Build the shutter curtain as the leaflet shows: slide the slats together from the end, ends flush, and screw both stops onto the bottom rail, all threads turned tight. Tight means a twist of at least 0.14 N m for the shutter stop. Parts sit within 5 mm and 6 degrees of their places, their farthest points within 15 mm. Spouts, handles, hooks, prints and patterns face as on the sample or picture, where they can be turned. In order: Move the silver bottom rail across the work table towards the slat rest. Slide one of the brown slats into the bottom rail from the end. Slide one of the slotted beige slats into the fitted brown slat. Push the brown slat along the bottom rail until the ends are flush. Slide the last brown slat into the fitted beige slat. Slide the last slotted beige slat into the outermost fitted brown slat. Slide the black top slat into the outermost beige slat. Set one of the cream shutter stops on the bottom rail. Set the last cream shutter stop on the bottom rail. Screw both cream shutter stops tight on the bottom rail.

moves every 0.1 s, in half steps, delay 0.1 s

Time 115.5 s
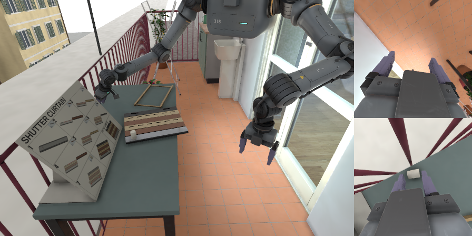C533 R376644521453586519528494596046e471582566 L568634391500600500421500562094e634551415

hold
hold
R496508503
R493520505500502500500
R488530505
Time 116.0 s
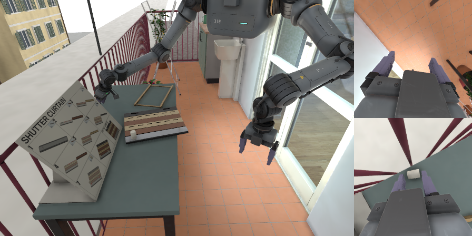C533 R375645521454586519528494596046e471582565 L568634391500600500421500562094e634551415

R488534505
R494528503
R499522502
hold
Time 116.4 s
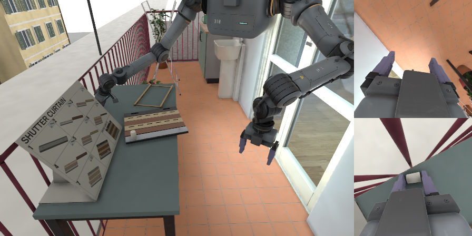C533 R373652522454586520529494596046e470581562 L568634391500600500421500562094e634551415

R500504500
hold
hold
R500500500500500500460
R500500500500502500460
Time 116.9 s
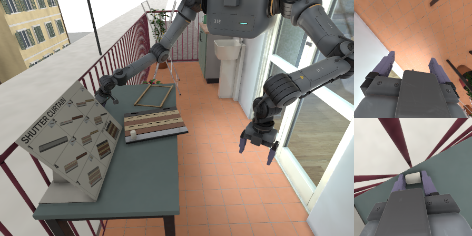C533 R373653522454586520529494596046e470581562 L568634391500600500421500562094e634551415

R500500500500502500460
hold
R500500500500498500460
R500500500500498500490
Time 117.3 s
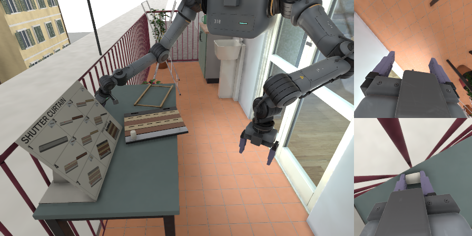C533 R373653522454586520529494595037e470581562 L568634391500600500421500562094e634551415

R502498501500502500490
R504488500499506497490
R510478499498510495500
R517476498497520494500
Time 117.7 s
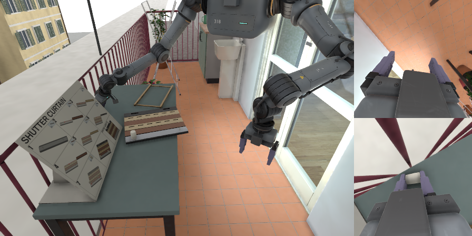C533 R375650522456587521533494594037e470581562 L568634391500600500421500562094e634551415

R524482498496528491500
R527488497495534488500
R527496497493536487500
R527500497492536489500
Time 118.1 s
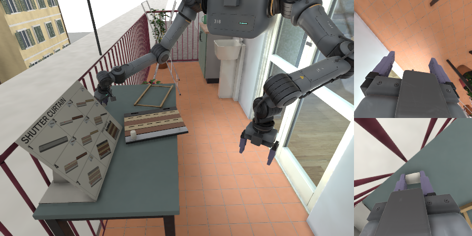C533 R380648522469591526554494584037e470581557 L568634391500600500421500562094e634551415

R529502498492536489500
R529502498492534489500
R528500495491534491500
R526500494491536492500
